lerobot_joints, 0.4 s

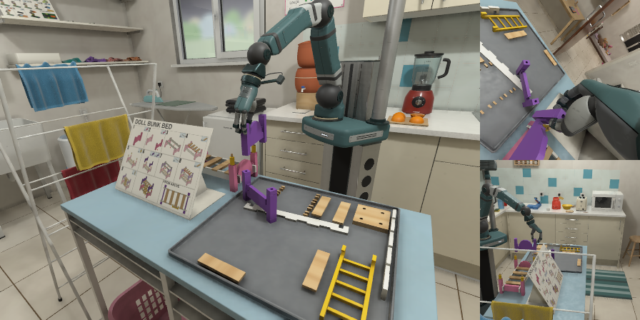R joints -20 15 104 35 -22, 548 181 252, -7 -26 -96, 77 60 -22, 15, tips 15 33 124, 22 63 125, 4 63 125. Torso joints 637. Base. Camera 850 930 462, -32 -87 -37, -93 36 -4
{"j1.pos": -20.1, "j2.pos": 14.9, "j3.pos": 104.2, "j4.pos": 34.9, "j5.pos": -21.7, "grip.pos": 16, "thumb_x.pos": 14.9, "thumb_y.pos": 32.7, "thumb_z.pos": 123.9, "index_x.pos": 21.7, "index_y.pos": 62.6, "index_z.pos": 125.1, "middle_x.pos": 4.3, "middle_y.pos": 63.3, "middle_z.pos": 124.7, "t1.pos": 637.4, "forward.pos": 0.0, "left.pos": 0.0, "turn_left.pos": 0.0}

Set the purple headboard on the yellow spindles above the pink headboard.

{"j1.pos": -14.5, "j2.pos": 17.4, "j3.pos": 97.8, "j4.pos": 39.1, "j5.pos": -22.0, "grip.pos": 0, "thumb_x.pos": 16.2, "thumb_y.pos": 53.5, "thumb_z.pos": 116.4, "index_x.pos": 20.9, "index_y.pos": 50.4, "index_z.pos": 121.0, "middle_x.pos": 4.4, "middle_y.pos": 56.0, "middle_z.pos": 121.7, "t1.pos": 637.4, "forward.pos": 0.0, "left.pos": 0.0, "turn_left.pos": 0.0}
